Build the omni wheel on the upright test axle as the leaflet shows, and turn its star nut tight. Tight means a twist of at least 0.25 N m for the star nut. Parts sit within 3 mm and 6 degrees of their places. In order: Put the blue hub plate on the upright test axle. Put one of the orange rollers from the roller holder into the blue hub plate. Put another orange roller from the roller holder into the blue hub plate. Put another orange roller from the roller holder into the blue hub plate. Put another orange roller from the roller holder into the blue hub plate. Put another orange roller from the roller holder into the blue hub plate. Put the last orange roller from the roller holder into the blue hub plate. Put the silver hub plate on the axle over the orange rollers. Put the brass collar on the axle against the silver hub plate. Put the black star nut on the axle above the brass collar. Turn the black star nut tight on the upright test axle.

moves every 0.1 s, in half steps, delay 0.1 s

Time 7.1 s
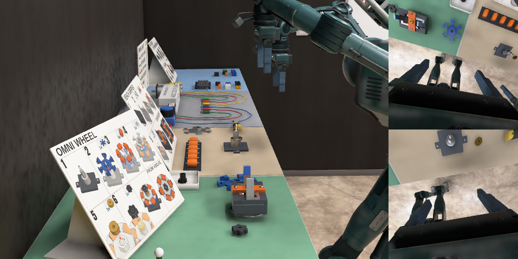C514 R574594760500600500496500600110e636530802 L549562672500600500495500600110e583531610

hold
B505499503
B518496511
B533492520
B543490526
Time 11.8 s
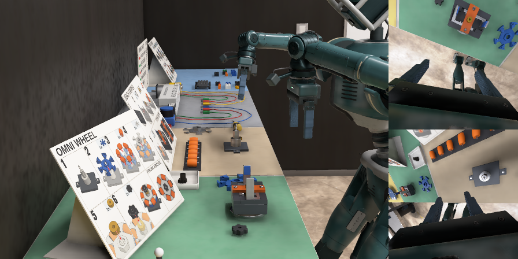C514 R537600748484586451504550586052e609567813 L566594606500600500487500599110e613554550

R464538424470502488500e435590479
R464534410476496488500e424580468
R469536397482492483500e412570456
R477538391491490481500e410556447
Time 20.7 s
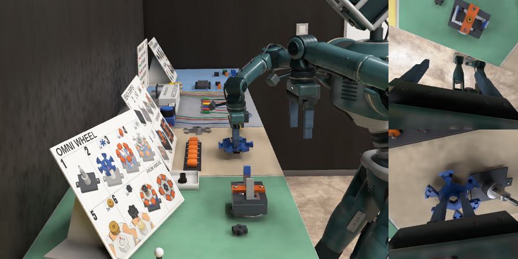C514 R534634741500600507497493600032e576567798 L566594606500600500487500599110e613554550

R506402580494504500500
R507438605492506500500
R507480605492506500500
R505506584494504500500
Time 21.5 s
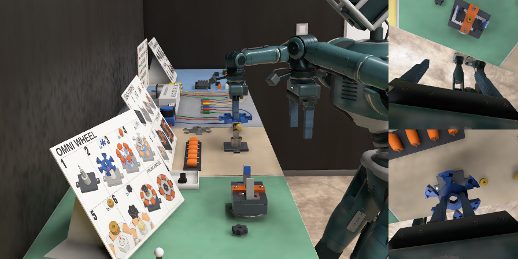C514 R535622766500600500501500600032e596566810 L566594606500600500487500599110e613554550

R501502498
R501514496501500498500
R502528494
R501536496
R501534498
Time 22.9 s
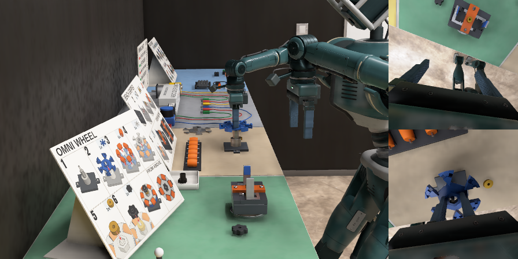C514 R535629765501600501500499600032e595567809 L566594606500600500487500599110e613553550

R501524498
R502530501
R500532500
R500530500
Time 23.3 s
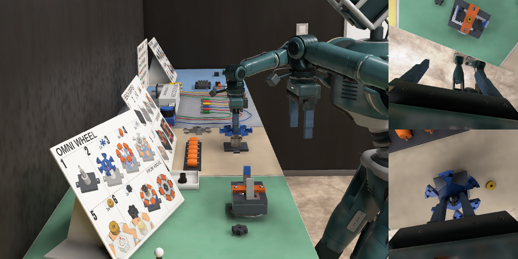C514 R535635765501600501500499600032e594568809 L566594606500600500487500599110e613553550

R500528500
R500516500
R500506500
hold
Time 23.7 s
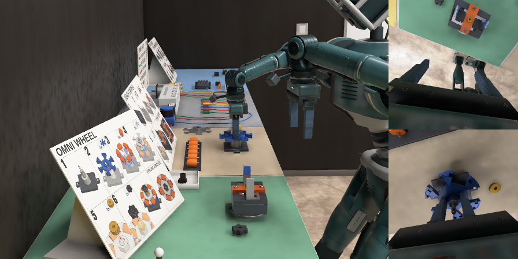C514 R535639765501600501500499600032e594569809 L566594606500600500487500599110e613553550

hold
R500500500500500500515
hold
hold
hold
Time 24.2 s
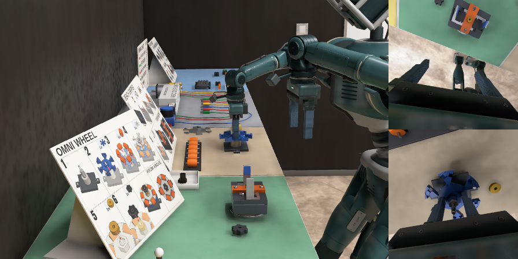C514 R535639765501600501500499600047e594569809 L566594606500600500487500599110e613553550

R500482500
R500448500
R482422504
R453416513499500502500e480478491 Le500502500
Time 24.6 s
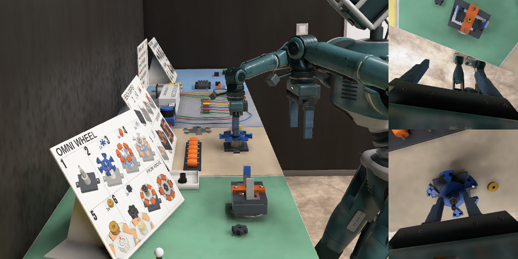C514 R535632765501600501500499600047e594567809 L566594606500600500487500599110e613553550

R419442524499502502500
R392490534499502504500
R379530536501500504500
R376552538500500506500
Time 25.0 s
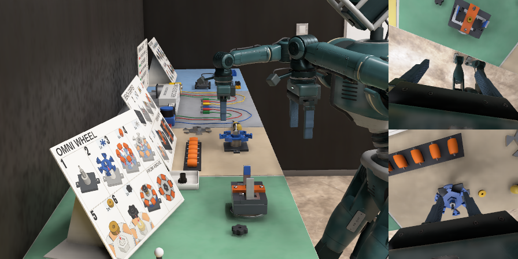C514 R517624770499600501501500600047e583565803 L566594606500600500487500599110e613554550

R392556534500500506500
R416558528
R448546517501500504500
R477526508e483502487
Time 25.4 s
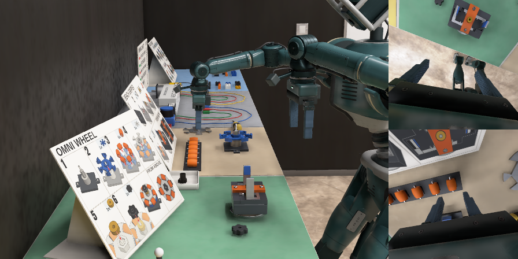C514 R497635776497600500501500600047e571569794 L565594606500600500487500599110e613554550

Re497496497
hold
hold
hold
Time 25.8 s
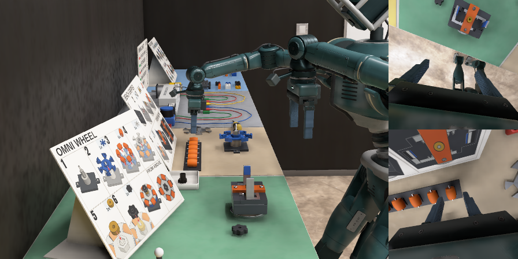C514 R495637777495600500501500600047e570568794 L566594606500600500487500599110e613554550

R500516494
R499532487500502500500
R499536489
R499532496
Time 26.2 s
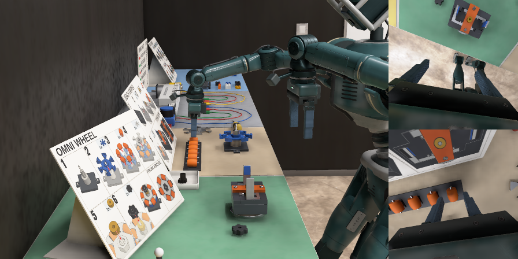C514 R495642775495600500502500600047e569570793 L566594606500600500487500599110e613554550

R500528500
R502526501500500500472
R500516500
R500506500
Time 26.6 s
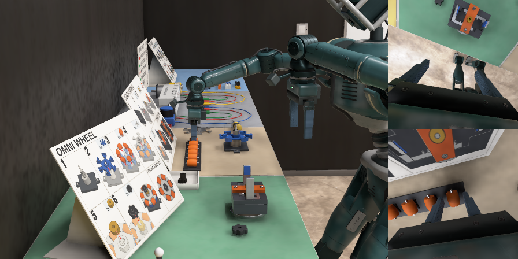C514 R495647775495600500502500600037e569572792 L566594606500600500487500599110e613554550

hold
hold
hold
R502494501
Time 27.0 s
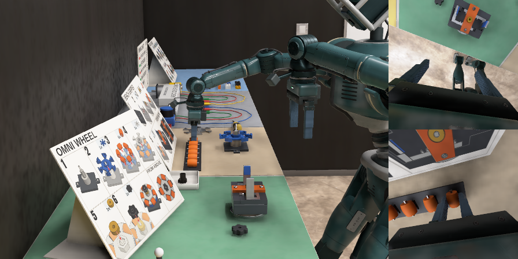C514 R495647775495600500502500600026e569572792 L566594606500600500487500599110e613554550

R508472500500500500491
R520444501
R549424503501500498500
R578422504499500496500
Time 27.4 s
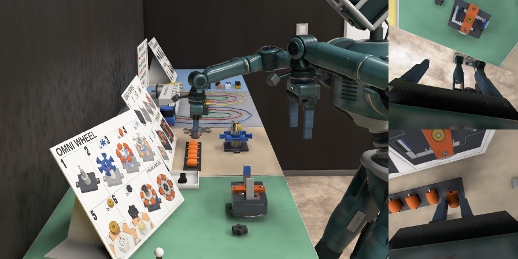C514 R500637775495600501502499600026e574569797 L565594606500600500487500599110e613554550

R602436506e583474555
R612454507500500494500
R620476507500498494500
R620498507500498494500
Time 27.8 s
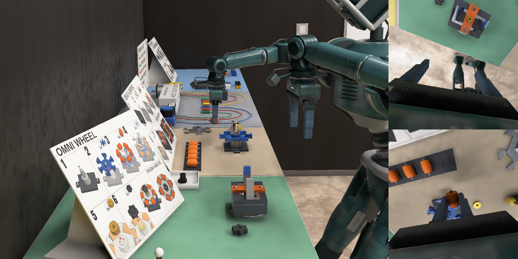C514 R522627776498600501501499600026e592566808 L566594606500600500487500599110e613554550

R592526506
R555544502499500496500
R525536500
hold
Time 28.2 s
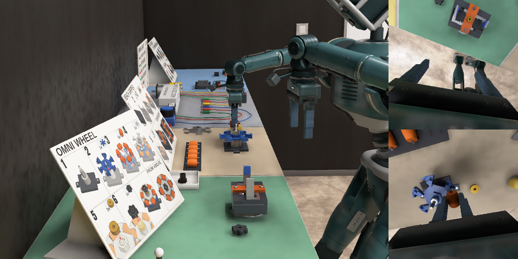C514 R536633777500600501501499600026e602568812 L565594606500600500487500599110e613554550

hold
hold
R499506502499500498500
R499512502
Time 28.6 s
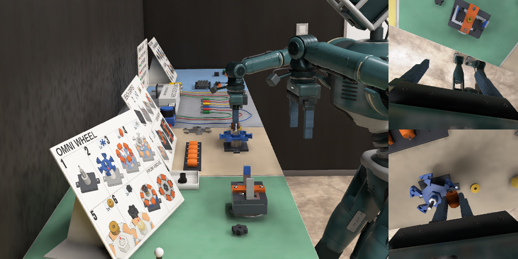C514 R536633777500600500501500600026e602568812 L566594606500600500487500599110e613554550

R498514499
R496510499
R496508499
R498508499
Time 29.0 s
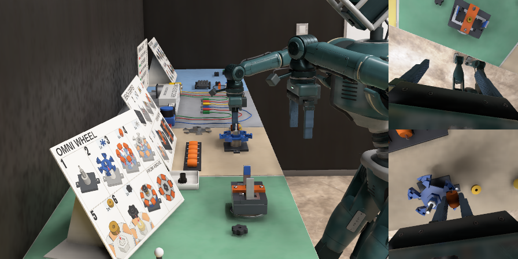C514 R535636777501600500501500600026e601568811 L566594606500600500487500599110e613554550

R502516501
R502520501
R502516501
hold
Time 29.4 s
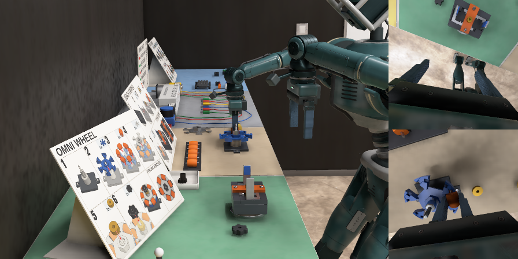C514 R535639777501600500501500600026e601569811 L566594606500600500487500599110e613554550

hold
hold
R500500500500500500515
R500500500500500500512
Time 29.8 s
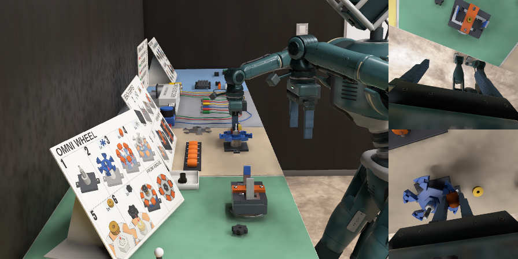C514 R536639777501600500501500600031e601569811 L566594606500600500487500599110e613554550

hold
hold
R500480500
R500446500
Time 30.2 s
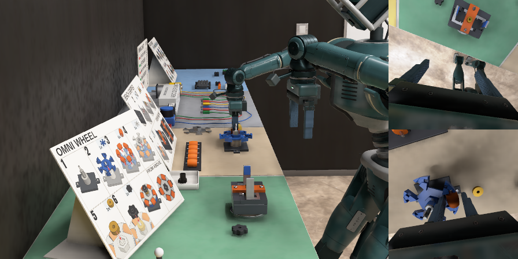C514 R536638777501600500501500600038e601569811 L566594606500600500487500599110e613554550

R481420493
R451416481499500502500
R417448468499500502508
R391494457501500504500e400482455
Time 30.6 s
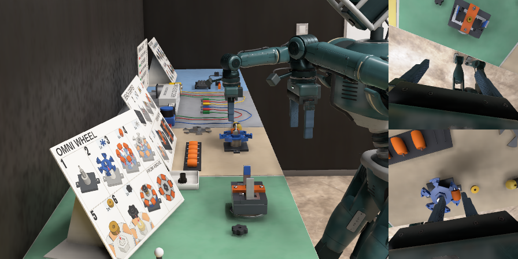C514 R527623774500600500501500600038e594566809 L566594606500600500487500599110e613554550

R378532453501500504500e391490442
R374546452500500506500e390498430
R391554457500500506500
R414556467
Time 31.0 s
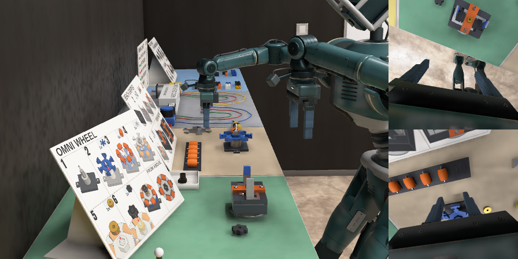C514 R502631764497600500501500600046e572566795 L565594606500600500487500599110e613554550

R445546479
R475524491
hold
hold
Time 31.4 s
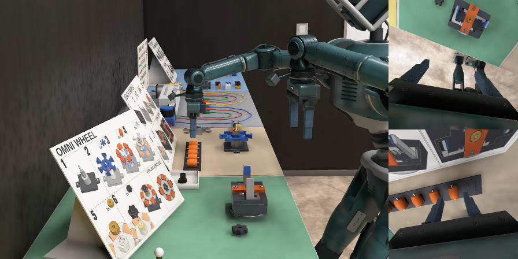C514 R495636761496600500501500600046e566568790 L566594606500600500487500599110e613554550

R499502502
hold
hold
R500516500
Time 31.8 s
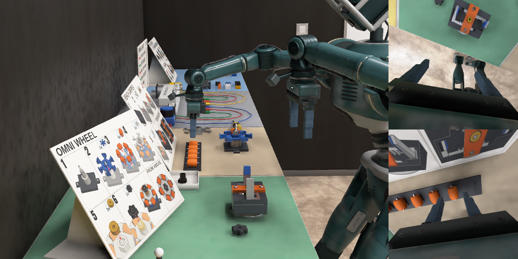C514 R495637762496600500501500600046e566568790 L566594606500600500487500599110e613554550

R502532501500502500500
R502536501
R500532500
R500528500
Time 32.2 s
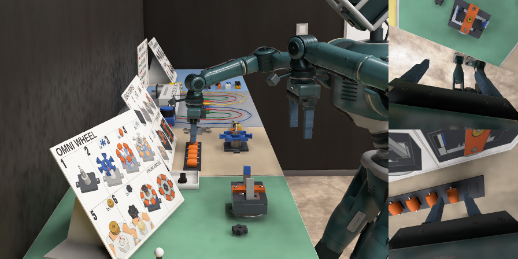C514 R495643762496600500502500600046e565571789 L566594606500600500487500599110e613554550

R500526500499500502472
R500516500
hold
hold
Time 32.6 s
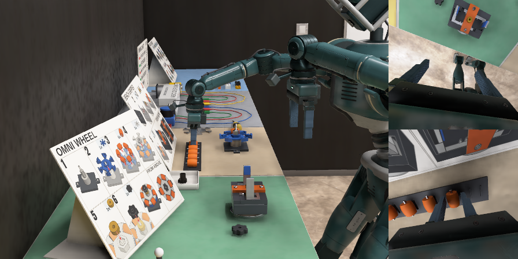C514 R495647761495600499502501600028e565573789 L566594606500600500487500599110e613554550

hold
hold
R502494501
R512466503501508498500
R526436505501516498500
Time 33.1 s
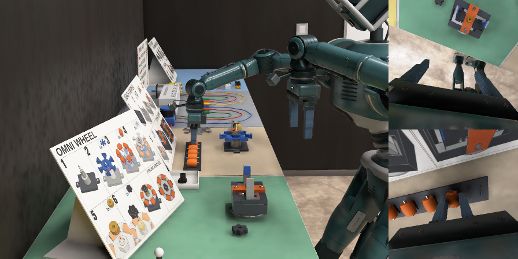C514 R496646762495600500502500600026e566572790 L565594606500600500487500599110e613554550

R556412508499532498500e548462544
R585408514499548498500e566462557
R605414517497560497500e585470564
R615430520497566495500
